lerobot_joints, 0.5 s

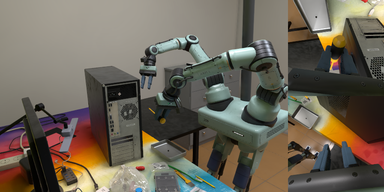R joints 123 41 114 115 -36 56 131, 298 -386 268, 43 31 -84, 66 -75 6, 30. L joints 7 41 42 95 -30 44 -65, 430 -68 214, 7 -49 -87, 95 -23 21, 26. Torso joints 331. Camera 1009 738 618, -50 -81 -29, -84 54 -4
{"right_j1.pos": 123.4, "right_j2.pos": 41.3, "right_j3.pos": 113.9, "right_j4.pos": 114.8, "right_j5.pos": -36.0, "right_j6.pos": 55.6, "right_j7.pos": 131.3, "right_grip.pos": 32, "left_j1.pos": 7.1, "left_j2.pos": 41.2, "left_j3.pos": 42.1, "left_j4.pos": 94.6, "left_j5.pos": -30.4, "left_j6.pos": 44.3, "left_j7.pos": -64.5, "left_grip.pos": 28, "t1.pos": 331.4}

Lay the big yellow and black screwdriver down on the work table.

{"right_j1.pos": 124.4, "right_j2.pos": 42.9, "right_j3.pos": 116.0, "right_j4.pos": 112.0, "right_j5.pos": -39.5, "right_j6.pos": 60.4, "right_j7.pos": 133.1, "right_grip.pos": 32, "left_j1.pos": -14.8, "left_j2.pos": 55.7, "left_j3.pos": 32.9, "left_j4.pos": 85.4, "left_j5.pos": -33.3, "left_j6.pos": 43.3, "left_j7.pos": -45.3, "left_grip.pos": 0, "t1.pos": 330.1}
